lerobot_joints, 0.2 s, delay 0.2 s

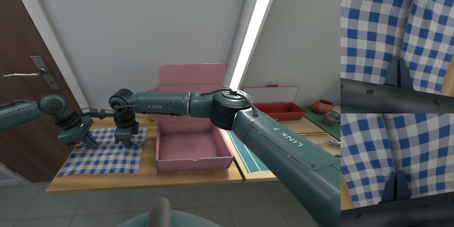R joints 88 -8 -94 68 -89 78 -14, 444 147 15, 0 14 -99, 100 -1 0, 3. L joints 84 64 -89 102 99 -77 -56, 448 279 16, -1 -26 -97, -100 3 0, 3. Torso joints 260. Base. Camera 115 -6 421, 79 -5 -61, -6 -100 0
{"right_j1.pos": 87.7, "right_j2.pos": -7.8, "right_j3.pos": -93.8, "right_j4.pos": 68.3, "right_j5.pos": -88.9, "right_j6.pos": 78.3, "right_j7.pos": -13.7, "right_grip.pos": 3, "left_j1.pos": 84.0, "left_j2.pos": 64.4, "left_j3.pos": -89.4, "left_j4.pos": 101.8, "left_j5.pos": 99.1, "left_j6.pos": -77.3, "left_j7.pos": -55.8, "left_grip.pos": 3, "t1.pos": 260.4, "forward.pos": 0.0, "left.pos": 0.0, "turn_left.pos": 0.0}

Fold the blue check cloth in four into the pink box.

{"right_j1.pos": 95.3, "right_j2.pos": -8.1, "right_j3.pos": -88.0, "right_j4.pos": 67.4, "right_j5.pos": -83.8, "right_j6.pos": 85.5, "right_j7.pos": -13.5, "right_grip.pos": 4, "left_j1.pos": 91.0, "left_j2.pos": 64.5, "left_j3.pos": -83.7, "left_j4.pos": 101.8, "left_j5.pos": 104.2, "left_j6.pos": -88.2, "left_j7.pos": -52.9, "left_grip.pos": 4, "t1.pos": 260.4, "forward.pos": -0.2, "left.pos": 0.2, "turn_left.pos": 0.0}
